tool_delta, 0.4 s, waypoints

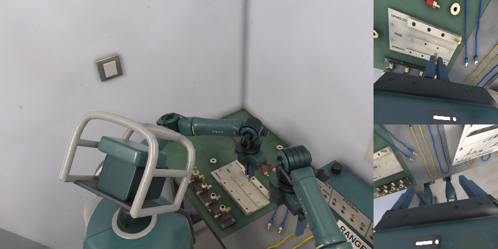R 200 829 594, 0 100 0, 39 0 -92, 110. L 147 976 881, 1 100 1, 57 0 -82, 6. Base. Camera 1096, -5 64 77, 100 8 0

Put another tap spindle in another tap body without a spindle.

R500500500 L409476486500499500494
